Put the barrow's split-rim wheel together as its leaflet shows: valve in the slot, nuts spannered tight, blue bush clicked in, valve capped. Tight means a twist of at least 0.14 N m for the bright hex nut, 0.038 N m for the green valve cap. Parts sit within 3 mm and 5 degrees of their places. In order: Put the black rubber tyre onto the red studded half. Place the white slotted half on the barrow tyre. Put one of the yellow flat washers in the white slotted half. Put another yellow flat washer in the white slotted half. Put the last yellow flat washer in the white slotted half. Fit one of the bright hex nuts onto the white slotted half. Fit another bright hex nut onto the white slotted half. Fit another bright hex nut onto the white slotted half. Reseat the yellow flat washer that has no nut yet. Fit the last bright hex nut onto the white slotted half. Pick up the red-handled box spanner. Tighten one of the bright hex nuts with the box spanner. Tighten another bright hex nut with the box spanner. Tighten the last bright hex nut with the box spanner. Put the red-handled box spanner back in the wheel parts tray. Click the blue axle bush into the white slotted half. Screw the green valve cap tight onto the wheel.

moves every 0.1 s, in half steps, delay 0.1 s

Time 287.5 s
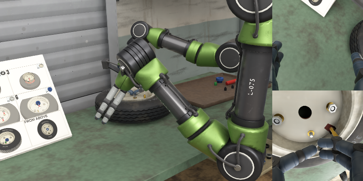C517 R492605583513595472598483487001t500490629i512508630m488509631e578565556 L478588511454581536536480591126t500575646i512426646m488426646e558603448

hold
hold
hold
R500512508
R499526515
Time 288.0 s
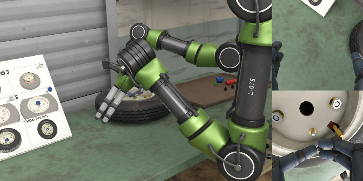C517 R492606582512595472598484486001t500490629i512508630m488509631e578565555 L478588511454581536536480591126t500575646i512426646m488426646e558603448

R499530515
R500526510
R501518504
R500510502
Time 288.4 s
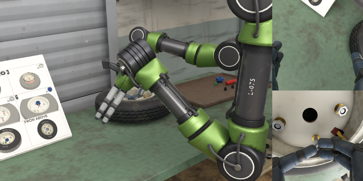C517 R491610584512595471598483486001t500490629i512508630m488509631e577564556 L478588511454581536536480591126t500575646i512426646m488426646e558603448

R502506500
R502502498
R504502497
R505502497
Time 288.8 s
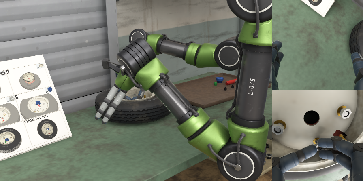C517 R491612584512595472598484486001t500490629i512508630m488509630e577563556 L478588511454581536536480591126t500575646i512426646m488426646e558603448

R506502499
hold
R504502501
R502504500
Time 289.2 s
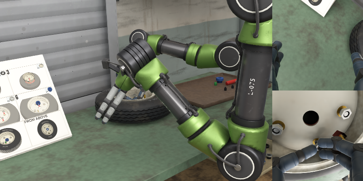C517 R491612584512595472598484486001t500490629i512508630m488509630e578564556 L478588511454581536536480591126t500575646i512426646m488426646e558603448

R502504500
hold
hold
hold
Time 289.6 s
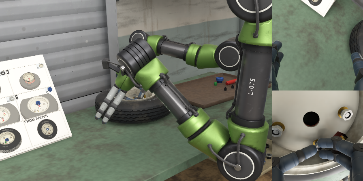C517 R491613584512595472598484486001t500490629i512508630m488509630e578564556 L478588511454581536536480591126t500575646i512426646m488426646e558603448

Ri500499500
Rt500498500i500502500m500502500
Rt500495501i500505500m500505500
Rt500495501i500506500
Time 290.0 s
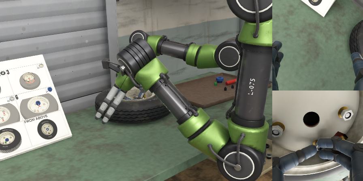C517 R491613584512595472598484486002t500490629i512508630m488509630e578564556 L478588511454581536536480591126t500575646i512426646m488426646e558603448

Rm500504500
Rt500498500
Rm500503501
Rt500499500m500504501
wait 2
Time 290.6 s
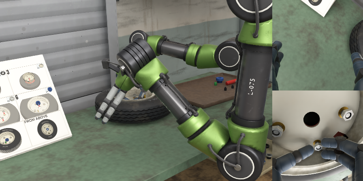C517 R491613584512595472598484486012t500485629i512514630m488513630e578564556 L478588511454581536536480591126t500575646i512426646m488426646e558603448

R504490497m500503501
R504476497
R504452497
R504426499
R502402500m500499500
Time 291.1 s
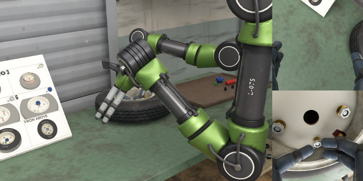C517 R491610584512595472598484486014t500484629i512514630m488516631e578564556 L478588511454581536536480591126t500575646i512426646m488426646e558603448

R502386500
R502398500
R502432500m500499500
R504468499
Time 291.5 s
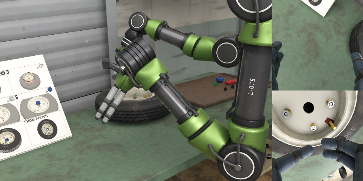C517 R491594584511595472598484486013t500484629i512514630m488515631e576560557 L478588511454581536536480591126t500575646i512426646m488426646e558603448

hold
hold
hold
hold
hold
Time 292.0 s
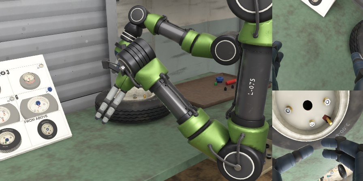C517 R491591584512595472598484486013t500484629i512514630m488515631e575559558 L478588511454581536536480591126t500575646i512426646m488426646e558603448

R502500500e500490500 Le505492497
Re502484500 L502500500e511484496
Re504478499 Le519474492
R504500499e504474497 Le524468489
Re505468497 L504500499e528460488
